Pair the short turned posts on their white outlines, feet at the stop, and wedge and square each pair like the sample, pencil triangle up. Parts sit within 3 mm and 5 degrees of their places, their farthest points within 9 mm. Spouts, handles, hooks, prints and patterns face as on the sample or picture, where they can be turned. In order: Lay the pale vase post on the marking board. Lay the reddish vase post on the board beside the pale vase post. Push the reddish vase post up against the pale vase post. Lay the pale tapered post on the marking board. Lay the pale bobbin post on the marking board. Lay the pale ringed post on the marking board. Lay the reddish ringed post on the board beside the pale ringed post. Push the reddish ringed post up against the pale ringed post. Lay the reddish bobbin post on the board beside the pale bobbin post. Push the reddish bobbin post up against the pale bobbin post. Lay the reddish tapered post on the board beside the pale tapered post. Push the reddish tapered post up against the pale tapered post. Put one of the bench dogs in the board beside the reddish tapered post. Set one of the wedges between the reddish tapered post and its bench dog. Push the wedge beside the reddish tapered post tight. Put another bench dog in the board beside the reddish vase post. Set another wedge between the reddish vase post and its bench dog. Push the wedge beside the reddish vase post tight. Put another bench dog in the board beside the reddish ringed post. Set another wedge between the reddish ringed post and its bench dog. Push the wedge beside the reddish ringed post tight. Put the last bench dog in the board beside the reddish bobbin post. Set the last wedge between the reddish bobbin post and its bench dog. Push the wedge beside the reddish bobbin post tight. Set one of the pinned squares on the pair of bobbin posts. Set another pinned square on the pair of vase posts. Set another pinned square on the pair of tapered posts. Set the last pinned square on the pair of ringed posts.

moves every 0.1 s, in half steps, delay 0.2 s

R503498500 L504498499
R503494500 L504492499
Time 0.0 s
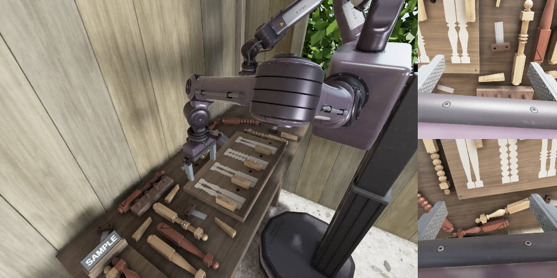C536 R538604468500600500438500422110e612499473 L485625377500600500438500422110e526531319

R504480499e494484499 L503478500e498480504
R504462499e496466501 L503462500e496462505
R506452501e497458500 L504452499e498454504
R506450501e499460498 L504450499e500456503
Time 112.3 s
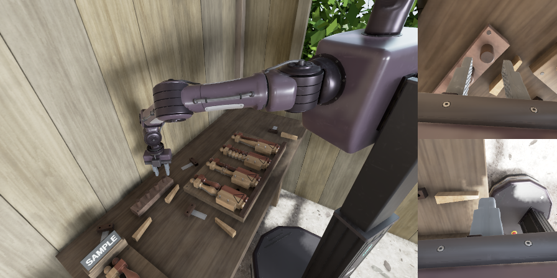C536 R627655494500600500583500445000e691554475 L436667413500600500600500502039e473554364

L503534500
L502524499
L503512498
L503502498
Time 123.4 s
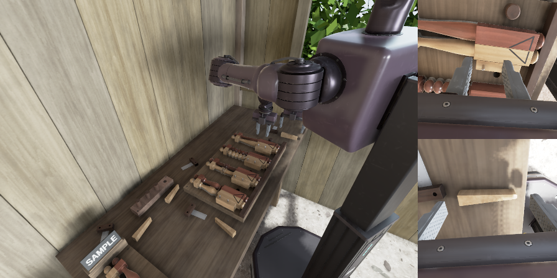C536 R609671498500600500583500445110e671563483 L559656468499600500585501448039e507557426

R499510496 L488496489500498500500
R500522497502500499500 L471494479500496500500
R499534498 L444494466500494500500
R499540498 L422496452500492500500
R498534497 L410498441500490500500
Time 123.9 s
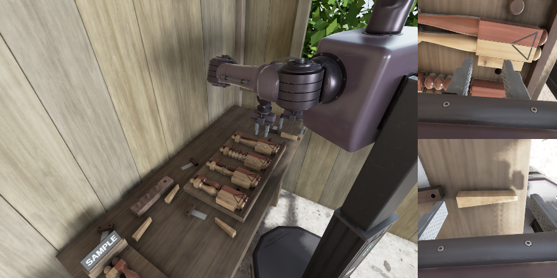C536 R609675498500600500583500445110e669565483 L555656466499600500586501450039e501556422

R500524497500500500460 L406498439500490500500e431484426
R502512499500500500460 L404498440500490500500e436484420
R502502496500500500460 L407498441499490498500e443486415
R500498497e492496503 L411500443499490498500
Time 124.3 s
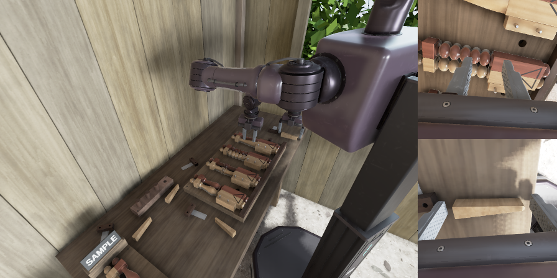C536 R609681498500600500583500445110e667568482 L538655455499600500590501455039e489554410

R500498500501500502460 L420500449500490500500
R499498498501500502460 L441500461
R502500496500500500490 L463500475500496500500
R502498499500500500490 L483498490
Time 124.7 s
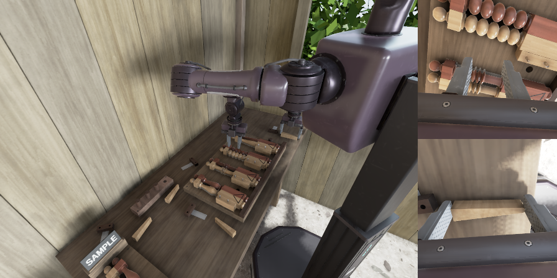C536 R609682498500600501583501445093e667568482 L516656442500600500593500463039e477551388

R503498500500500500490
L502498499
R502500499
hold
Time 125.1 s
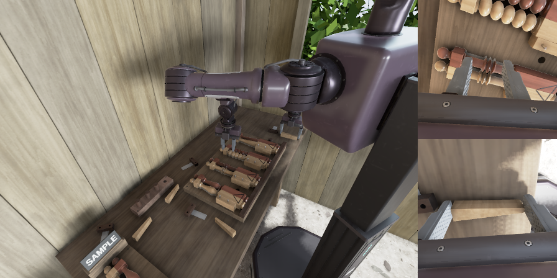C536 R609682498500600501583500445092e667568482 L512656440500600500593500464039e476551385

hold
hold
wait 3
R502500499 L503500500
hold
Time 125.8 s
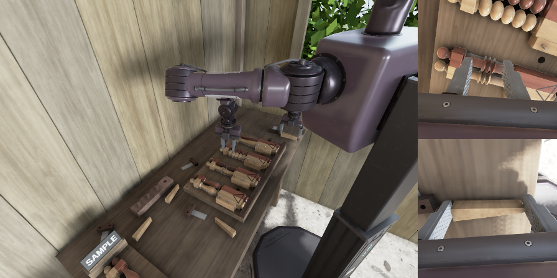C536 R609682498500600500583500445092e667568482 L513655440500600500593500464039e477551385

hold
hold
R502482499 L489498491500498500500
R498460497 L472498481500496500500
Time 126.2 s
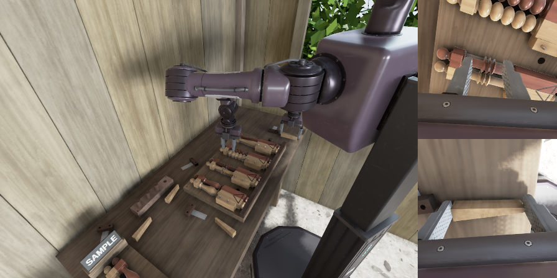C536 R609682498500600500583500445092e667568483 L513656440500600500593500464039e477551386

R480434489500502500500 L449496465500494500500
R459416480 L428498453501492502500
R431426468500504500500 L414498443500490500500
R408448460e426490516 L407498441500490500500
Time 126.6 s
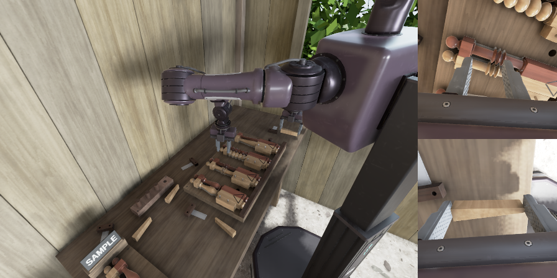C536 R605669496500600501583501444092e668563483 L502655434500600500595500468039e474550375

R394474454499504498500e402500513 L404500440500490500500
R392492454500506500500 L406500444498490501500
R396504453500506500500 L413498446498490501500
R408508460500506500500 L424496451501492502500
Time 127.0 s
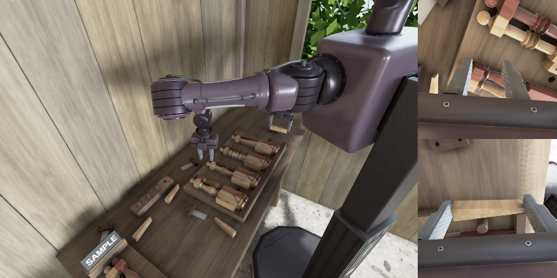C536 R585662488500600500581500442092e655562486 L483655423500600500597500475039e473550360

R435514470 L445496463501494502500
R465516481 L467496477498496501500
R487510492 L488496489498498501500
hold
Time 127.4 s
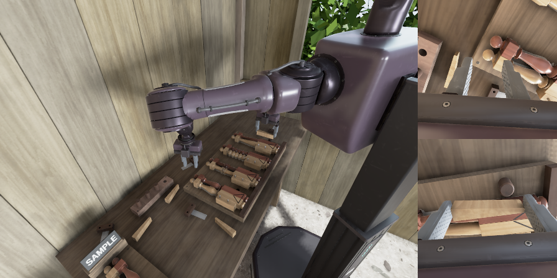C536 R566665480501600500579500439092e634567483 L467655413500600500598500481039e475550348

hold
hold
hold
hold
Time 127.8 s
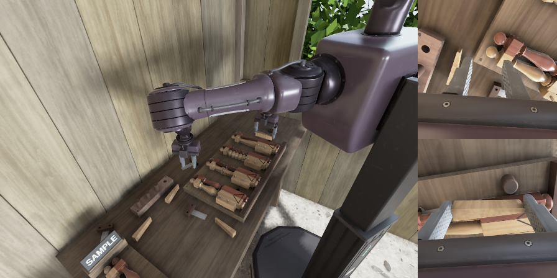C536 R566666480500600500579500439092e634567483 L467655413500600500598500481039e475550348

R502508499
R501520502
R503526500500500503500 L503498500
R503528500
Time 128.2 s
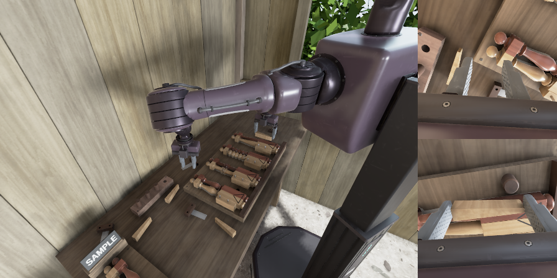C536 R566668480500600500579500439092e633569482 L467655412500600500598500481039e475550348

R504528499
R505526497
R510514493
R515504490
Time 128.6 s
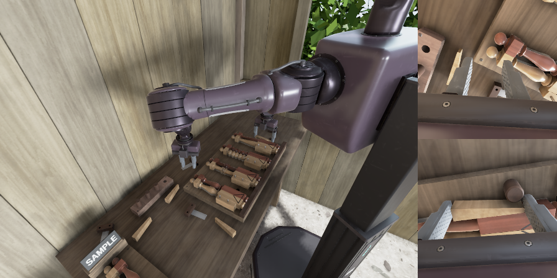C536 R566674480499600500579500439092e633572481 L467655413500600500598500481039e475550348

R518500487
R518500487500500500510
R511500492500500500509
hold
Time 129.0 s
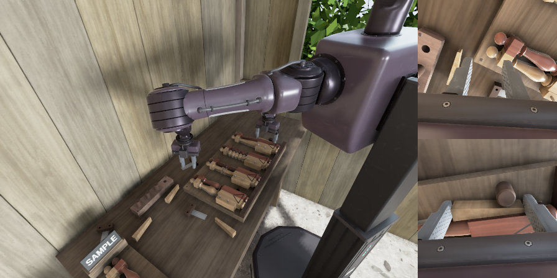C536 R569675478499600500579501439092e636572482 L467655413500600500598500481039e475550348

hold
hold
hold
R503498498500500500500
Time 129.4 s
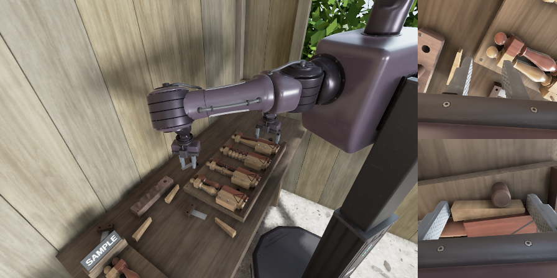C536 R569675477500600500579500439101e636572482 L467655413500600500598500481039e475550348

R504496499497500495500
R504492499493498490500
R504488499490498485500
R506486498487498482500
R510490493491498487500
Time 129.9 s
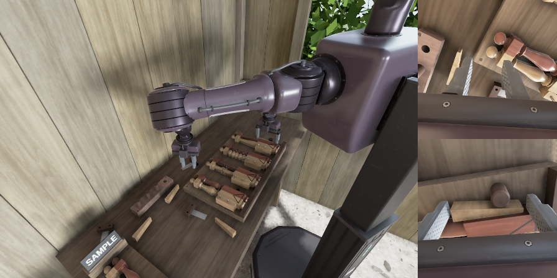C536 R570674477505600496580494440101e631572481 L467655413500600500598500481039e475550348

R515494490494498492500e480492497
R522498487497498495500e491490501
R526500484498498497500e500492503
R528502480498498497500e504496502
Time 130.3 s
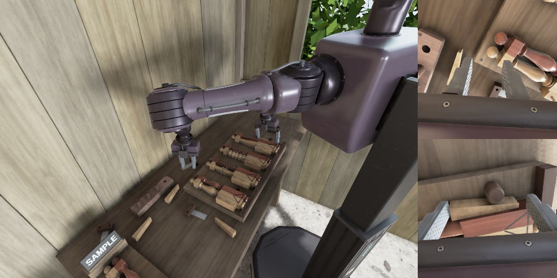C536 R571672476514599490579483442102e627570480 L467655413500600500598500481039e475550348

R528502480498500497500e500494503
R521502485498500497500
hold
R510502493
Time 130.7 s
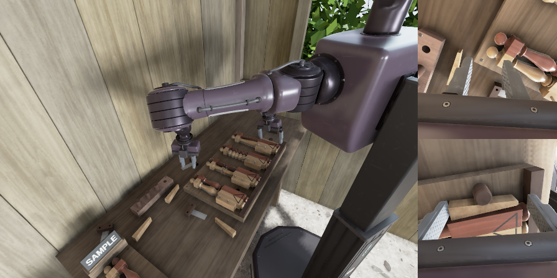C536 R575672474515598490579482442103e629568482 L467655413500600500598500481039e475550348

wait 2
R513502491
R516502488
hold
R513502491498498497500
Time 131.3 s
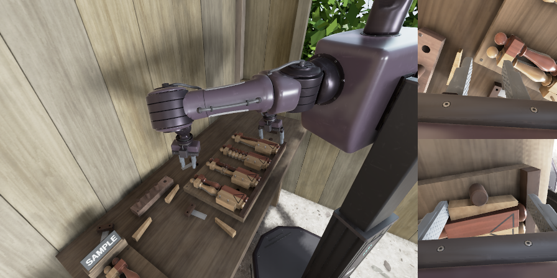C536 R575672473515598490579482442103e630568482 L467655413500600500598500481039e475550348

hold
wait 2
R505500497499500498507
R498500501500500500500
hold
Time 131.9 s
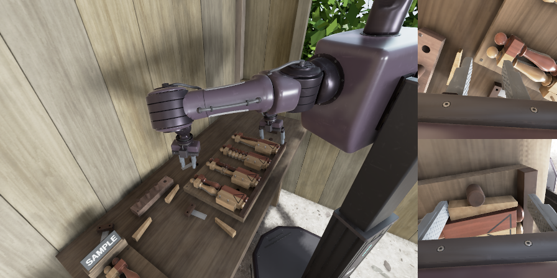C536 R576672473515598490580481442103e630568482 L467655413500600500598500481039e475550348

hold
hold
R502498499
R502498499
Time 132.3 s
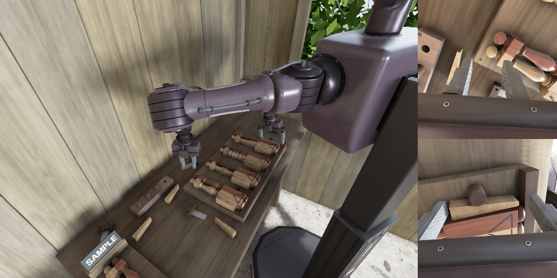C536 R576672473515598490580482442110e629568481 L467655413500600500598500481039e475550348

hold
hold
hold
hold
hold
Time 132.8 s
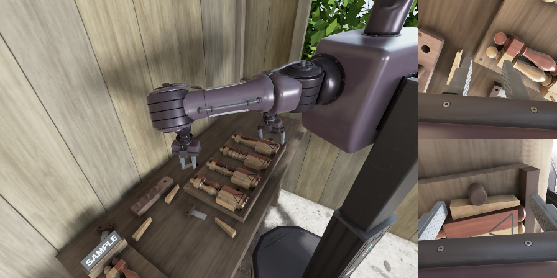C536 R575673473516598490579481442110e629568481 L467655413500600500598500481039e475550348

R504500499
hold
R504498499
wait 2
R503484500500498503500 L491498491500498500500
R505466507500492503500 L475498481500496500500
R511448522499474506500e508448514 L450498467500494500500
R517438537497452510500e520430518 L429498455500492500500
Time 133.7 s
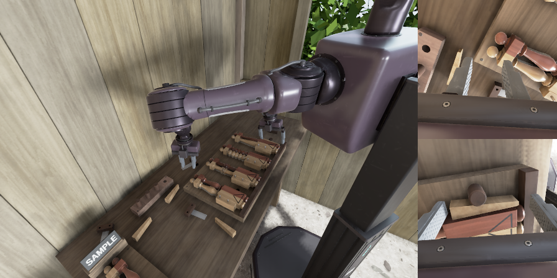C536 R576670474515598490581482444110e631566482 L465655412500600500598500482039e475550347

R522446555496430512500e528438515 L416498447500490500500
R524462566495418513500e531452510 L411498443500490500500
R526476572495414513500e531466505 L408498442501490502500
R528484571498412514500e531474505 L409500444501490502500
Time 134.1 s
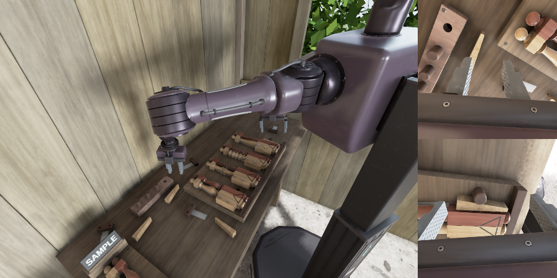C536 R579659484511599493598488482110e637552486 L448655401500600500599500488039e476550342

R527490569500412514500 L411504443500490500500
R527496569501412512500 L411510443500490500500
R524496569504416509500 L417520448501490502500
R522496563504422509500 L430530456500492503500
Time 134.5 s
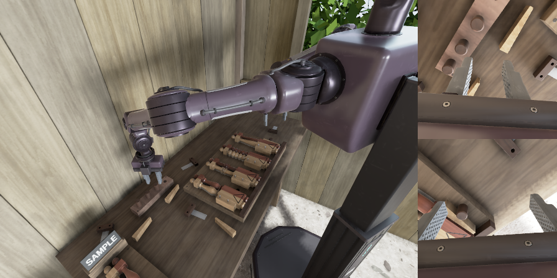C536 R585656500504600496588498547110e644547487 L427656389501600500600499496039e475551346

R518498546503440508500 L458532471498494501500
R514498530503462505500 L482528485
R509498513501480502500 L497514495
L503502498501500502500
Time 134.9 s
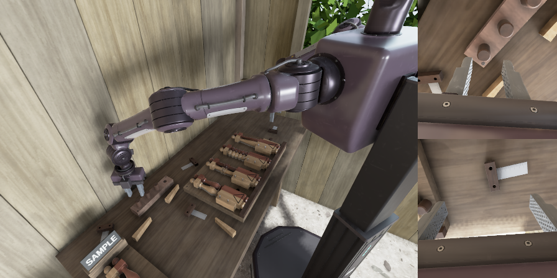C536 R588656512499600500553501585110e646543487 L414663381501600500600499502039e474555355

hold
L503496498
hold
hold
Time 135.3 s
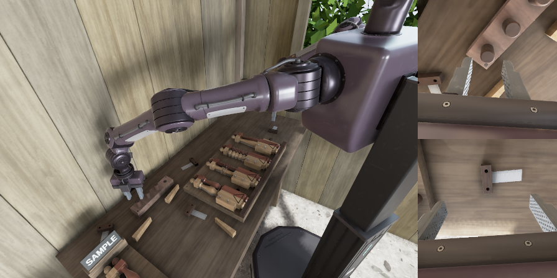C536 R589655513499600500548501588110e646543487 L414665381500600500600500502039e474555355

L506496501
hold
L504496499
hold
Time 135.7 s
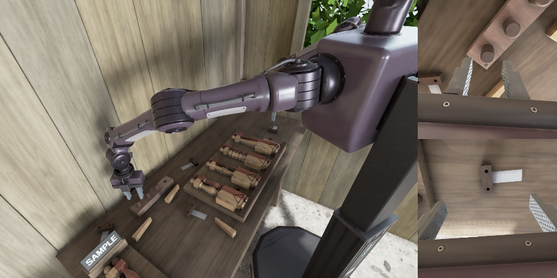C536 R589655513499600500549501587110e646543487 L414664381500600500600500502039e474555355

hold
L503510500
L503522500
L503532498
L503536498
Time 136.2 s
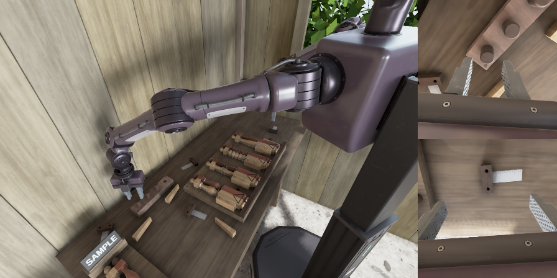C536 R589655513499600500549500587110e646543487 L414666381500600501600500502039e474557357

L504532499
L503524500
L503512498
hold
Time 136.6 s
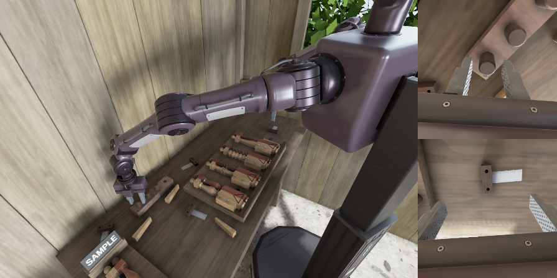C536 R589655513499600500549500587110e646543487 L414674381500600500600500502039e474561361

hold
L503496498498500501461
hold
hold
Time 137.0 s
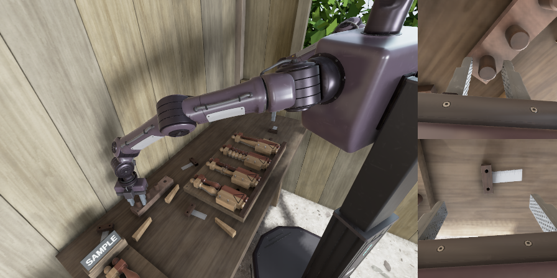C536 R589655513499600500549500587110e646543487 L414675381500600500600500502039e475562361

hold
hold
hold
hold
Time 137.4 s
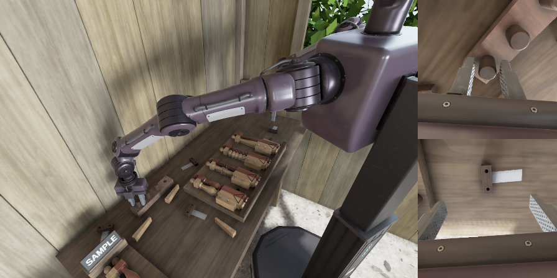C536 R589655513499600500549500587110e646543487 L414675381500600500600500502022e475562361

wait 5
L503496498
hold
hold
hold
L503480498
L503462498
L505444497
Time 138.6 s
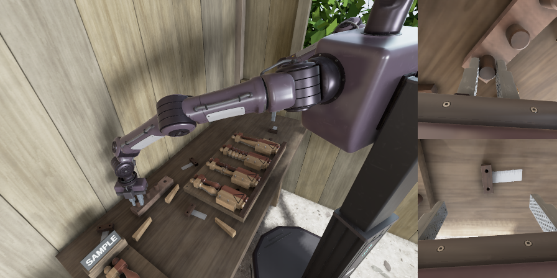C536 R589655513499600500549500587110e646543487 L414674381500600500600500502021e474561360

L508434497
L520432501500504500500
L540438504500506500500
L573456510502510499500
